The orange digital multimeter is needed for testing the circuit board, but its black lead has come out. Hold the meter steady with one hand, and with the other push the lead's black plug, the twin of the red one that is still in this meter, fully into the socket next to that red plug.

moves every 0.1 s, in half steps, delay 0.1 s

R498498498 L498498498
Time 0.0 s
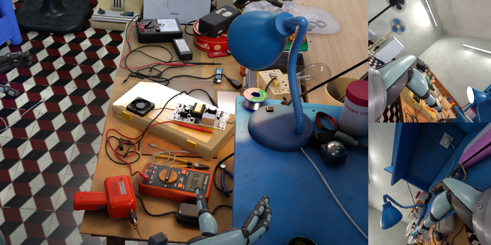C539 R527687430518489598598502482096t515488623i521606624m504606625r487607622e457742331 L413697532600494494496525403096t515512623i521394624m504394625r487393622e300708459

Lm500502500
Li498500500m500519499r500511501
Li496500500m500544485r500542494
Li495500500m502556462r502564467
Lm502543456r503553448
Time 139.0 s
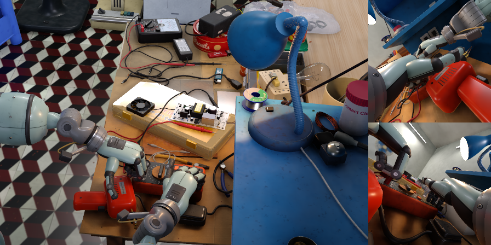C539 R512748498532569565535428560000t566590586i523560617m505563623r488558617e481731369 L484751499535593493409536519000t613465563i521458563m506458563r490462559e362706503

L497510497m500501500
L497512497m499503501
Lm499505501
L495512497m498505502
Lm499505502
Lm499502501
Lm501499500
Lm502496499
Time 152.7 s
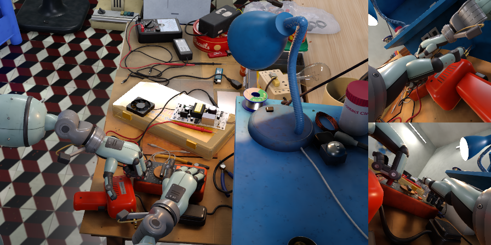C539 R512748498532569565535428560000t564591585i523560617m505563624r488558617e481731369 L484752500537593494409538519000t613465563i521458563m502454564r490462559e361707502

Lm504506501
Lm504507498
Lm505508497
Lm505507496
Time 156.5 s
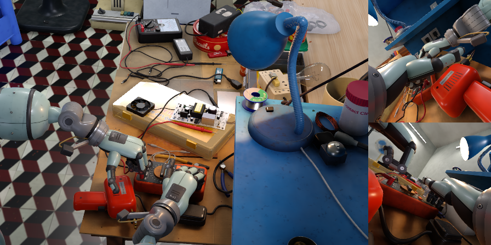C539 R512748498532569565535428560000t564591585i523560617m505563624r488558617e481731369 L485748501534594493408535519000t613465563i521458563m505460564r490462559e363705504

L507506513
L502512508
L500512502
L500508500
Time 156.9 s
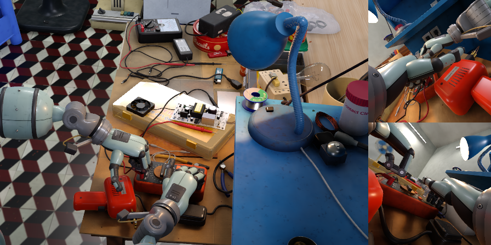C539 R512748499532569565535428560000t564591585i523560617m505563624r488558617e481731369 L486750503534594493408535519000t613465563i521458563m505460564r490462559e365705504

L500502498
hold
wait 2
L498500498500502500500
hold
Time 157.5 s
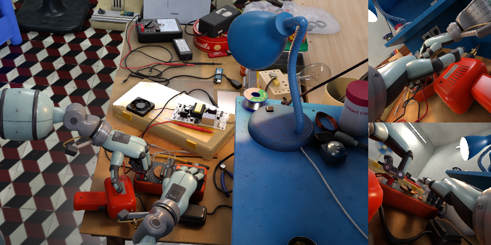C539 R512748499532569565535428560000t564591585i523560617m505563624r488558617e481731369 L486751503534594493408535519000t613465563i521458563m505460564r490462559e365705504

L500498498500500500500
hold
hold
hold
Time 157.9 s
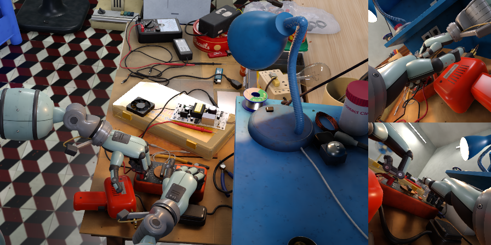C539 R512748499532569565535428560000t564591585i523560617m505563624r488558617e481731369 L486751503534594493408535520000t613465563i521458563m505460564r490462559e365705504

L500502498
L498506498
hold
Lm500500499
hold
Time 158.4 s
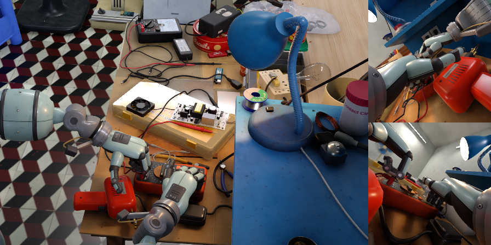C539 R512748498532569565535428560000t564591585i523560617m505563624r488558617e481731369 L486751503535594493409535520000t613465563i521458563m505459564r490462559e365705503

Lm500501499
hold
Lm501502500
hold
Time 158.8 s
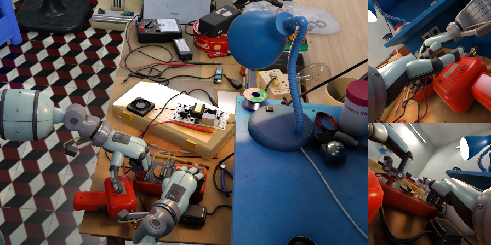C539 R512748498532569565535428560000t564591585i523560617m505563624r488558617e481731369 L486751503535594493409535520000t613465563i521458563m505460564r490462559e365705503

hold
hold
L496504499m499499500
L494504501m498498500
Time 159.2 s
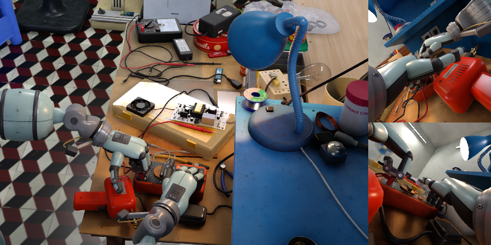C539 R512748498532569565535428560000t564591585i523560617m505563624r488558617e481731369 L486751503535594493409535520000t613465563i521458563m506461564r490462559e365705503

Lm498497500
hold
hold
Lm501502500
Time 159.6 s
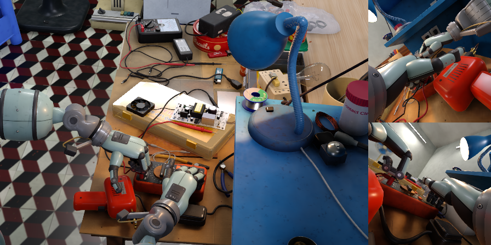C539 R512748499532569565535428560000t564591585i523560617m505563624r488558617e481731369 L486751504535594493409535520000t613465563i521458563m504458564r490462559e365705503

Lm503504501
Lm504505501
Lm504505501
Lm502503499
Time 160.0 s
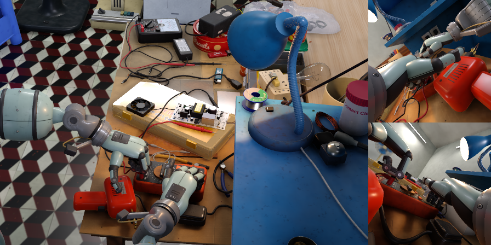C539 R512748498532569565535428560000t564591585i523560617m505563624r488558617e481731369 L486751504535594493409535520000t613465563i521458563m508462565r490462559e365705503

L496504499m499500498
Lm495496497
Lm495495498
L498506498m496494500
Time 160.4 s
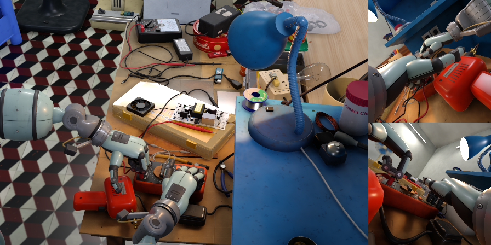C539 R512748499532569565535428560000t564591585i523560617m505563624r488558617e481731369 L486751504535594493409535520000t613465563i521458563m504460562r490462559e365705503

L495512497m498494501
L495520497m500497503
L493528495m503502505
L492538494m504504504
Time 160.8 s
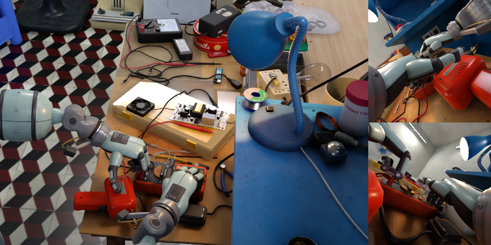C539 R512748498532569565535428560000t564591585i523560617m505563624r488558617e481731369 L486751504536593493409537519000t613465563i521458563m503455562r490462559e364706503

L492546494m504505502
L490554494m505505501
L490556494m504506500
L488558492m501506500
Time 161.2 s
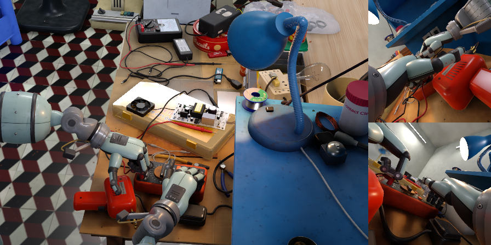C539 R512748498532569565535428560000t564591585i523560617m505563624r488558617e481731369 L486752504538592494410538520000t613465563i521458563m509459562r490462559e364707502

Rt499500500 L487558495m497506500
L485554495m495505502
L487546495m495504504
L489534496m495502505
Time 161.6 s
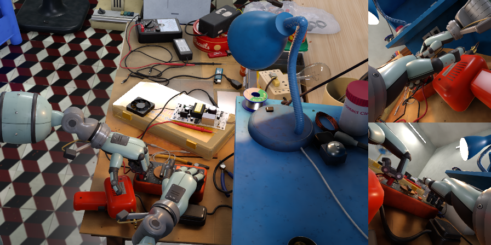C539 R512748498532569565535428560000t563591585i523560617m505563623r488558617e481731369 L486752504537593495409537520000t613465563i521458563m505462562r490462559e365706503

Rt501500500 L491522498m497500506
Rm500498500 L495510497m499497505
L497504497m503495504
Rt501499500 L500498498m504494502
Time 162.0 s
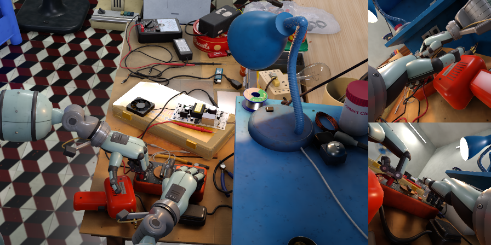C539 R512748498532569565535428560000t564591585i523560617m505563623r488558617e481731369 L486751504535594494409535520000t613465563i521458563m503460565r490462559e365706503

L502492498m504494501
L502488498m504497498
L499484496m501502497
Rt501500501 L498488498m499504498
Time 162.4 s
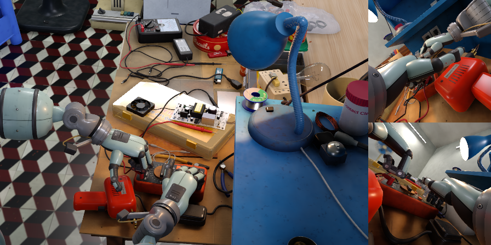C539 R512748498532569565535428560000t565590585i523560617m505563623r488558617e481731369 L486749504534594493408535520000t613465563i521458563m508455565r490462559e365705504

L498492498m498504499
hold
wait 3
Rt500499500
hold
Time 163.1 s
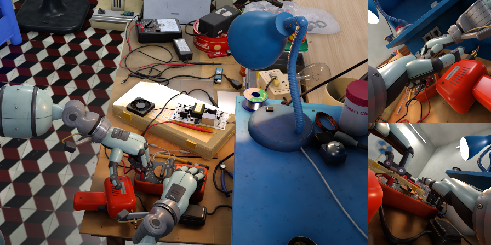C539 R512748498532569565535428560000t566590586i523560617m505563624r488558617e481731369 L486749504534594493408535520000t613465563i521458563m506459564r490462559e364705504

Rt500500499
Rt499501499
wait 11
Rt499501500
hold
hold
hold
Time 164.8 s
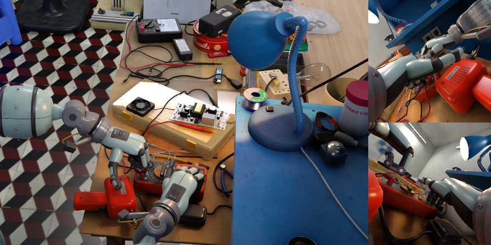C539 R512748499532569565535428560000t564591585i523560617m505563624r488558618e481731369 L486749504534594493408535520000t613465563i521458563m506459564r490462559e364705504

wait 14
R499506496t500500499 L500498498
R499500496t501500499i501507502m500505502r499506503 L500490498
R501490496t503499500i504532506m500533506r497527508 L500478498
R502474498t505497501i507555500m501558501r493556501e525484509 L496462499
R497458497i507551495m501561493r493558493 L492450500
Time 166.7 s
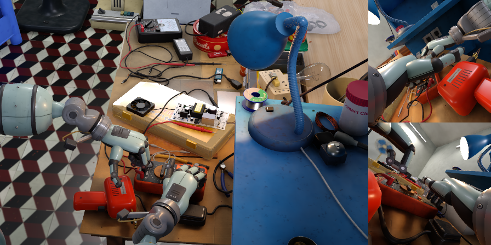C539 R512746498532570564536428560000t567590585i526590623m505594631r485585625e483730368 L486745504534594493408535520000t613465563i521458563m506459564r490462559e364703505

R493454485i505534490m500538490 L480444500e497476515
R486456472i502515492m500518491r498518492 L470440503
R482458465t500499501 L462440504
R479462464 L462442504
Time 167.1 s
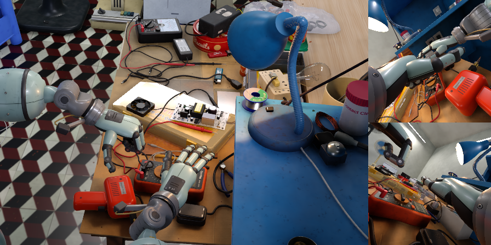C539 R510738494532570564536428560025t569589586i531624613m505633619r480625614e488729364 L480733505534594493408535519000t613465563i521458563m506459564r490462559e358697508

R482470467t500499501 L466450504
R486476472 L472460502
R489482480 L478472501
R493486485 L486480501
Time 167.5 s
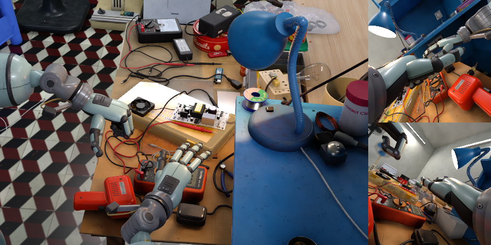C539 R507733488532570564536428560027t569588587i531625612m506634618r480626614e490728359 L475725506534594493408535519000t613465563i521458563m506459564r490462559e353692509

L492490500
R497496497
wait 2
L493494497t486513525i499503528m499494537r500498507
L489490498t463523546i501480555m500461560
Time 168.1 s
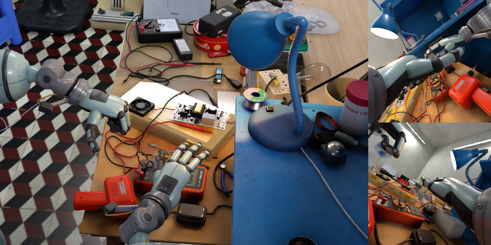C539 R507732487532570564536429560027t569588587i531625612m506634618r480626614e490728358 L474724506534594493408535520000t613465563i521458564m506460564r490462559e352692510

L482486502t436525554i503459557m501458554
L476482503t414515538m502460527r500499502
L472478504t438506518i502471510m500482505
L470476503t464500505
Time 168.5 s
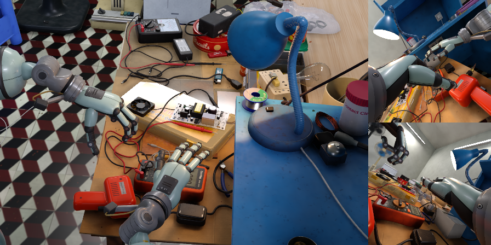C539 R507732487532570564536429560027t569588587i531625612m506634618r480626614e490728358 L470721507534594493408535519057t537493623i523422624m506419625r490460566e347689510

L472478502t489500500
L478480501t497500499
L484486502t498500499i500499500
L488490501
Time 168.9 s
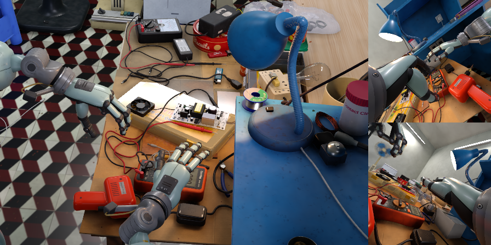C539 R507732487532570564536429560027t569588587i531625612m506634618r480626614e490728358 L465717508534594493408535519062t516492624i524415625m506415625r490460566e343686510

Lt499500500
hold
hold
L498498498
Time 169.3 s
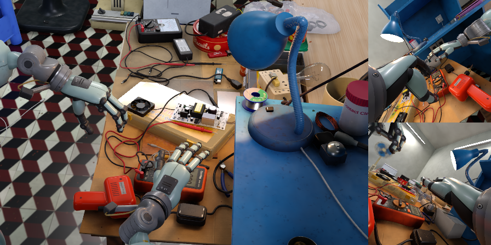C539 R507732487532570564536429560027t569588587i531625612m506634618r480626614e490728358 L464716508534594493408535519062t515492624i524415625m506415625r490460566e342686510

hold
hold
hold
hold
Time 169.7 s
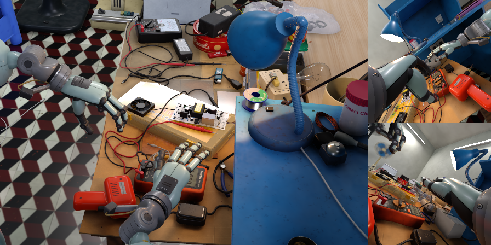C539 R507732487532570564536429560027t569588587i531625612m506634618r480626614e490728358 L464716508534594493408535519062t515492624i524415625m506415625r490460566e342686510

hold
hold
hold
hold
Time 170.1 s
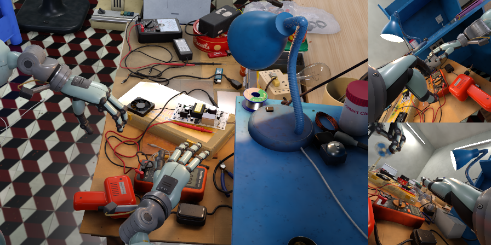C539 R507732487532570564536429560027t569588587i531625612m506634618r480626614e490728358 L464716508534594493408535519062t515492624i524415625m506415625r490460566e342686510

done
